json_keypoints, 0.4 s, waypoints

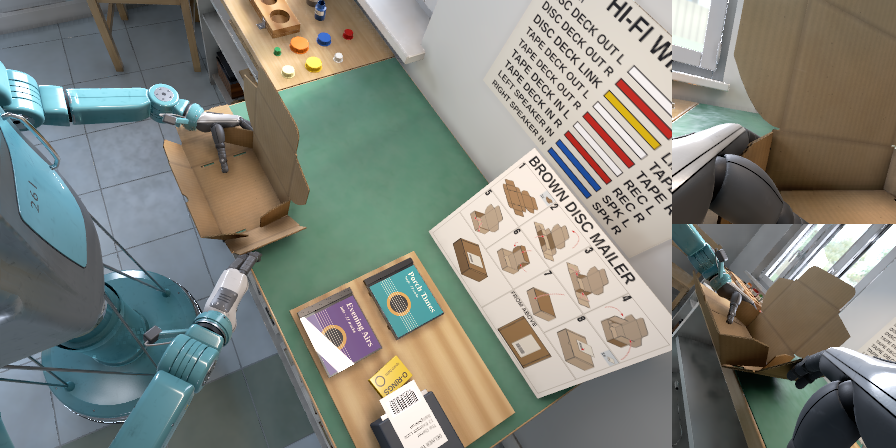R 342 -183 842, 28 24 -93, 71 60 37, 96, tips 15 -17 120, 21 112 121, 4 112 122. L 487 127 796, 18 -85 -49, -97 -7 -22, 96, tips 28 13 123, 21 -98 126, 4 -107 126. Base. Camera 289 -439 1660, 32 32 -89, 87 -47 14
{"right": {"points": [307.8, -212.3, 953.8, 300.8, -217.9, 820.8, 382.8, -148.2, 864.2], "thumb": [14.7, -17.3, 120.0], "index": [21.0, 111.5, 120.7], "middle": [3.9, 112.1, 121.8]}, "left": {"points": [466.0, 229.2, 854.8, 430.6, 122.7, 782.9, 543.4, 131.0, 808.9], "thumb": [27.7, 13.2, 122.7], "index": [20.9, -97.5, 126.4], "middle": [3.8, -106.9, 125.5]}, "base": [0.0, 0.0, 0.000]}

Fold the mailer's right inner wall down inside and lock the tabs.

{"right": {"points": [325.2, -172.9, 985.9, 314.6, -181.3, 853.3, 401.0, -114.9, 892.9], "thumb": [15.1, -8.6, 124.2], "index": [21.0, 100.5, 124.9], "middle": [3.9, 101.8, 125.1]}, "left": {"points": [462.1, 227.1, 847.9, 427.8, 122.9, 772.2, 539.8, 129.1, 801.8], "thumb": [-3.2, 15.4, 118.7], "index": [21.5, -97.0, 126.4], "middle": [3.7, -106.7, 125.6]}, "base": [0.0, -0.1, 0.000]}
